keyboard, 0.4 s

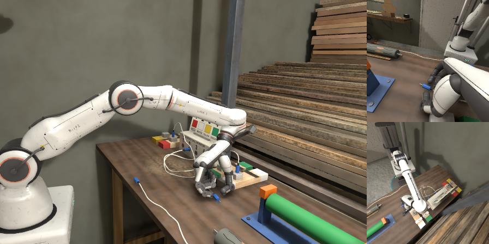R 131 437 764, 17 90 -40, -92 0 -40, 15, tips 24 40 154, 24 92 156, 9 62 105, -14 57 94, -30 55 84. Base. Camera 443, 1 24 97, 100 -5 0

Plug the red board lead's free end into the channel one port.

> a4 f7 s2 x5 thumb 1 1 1 index 0 1 1 middle -1 0 1 ring 0 0 1 little 0 0 2
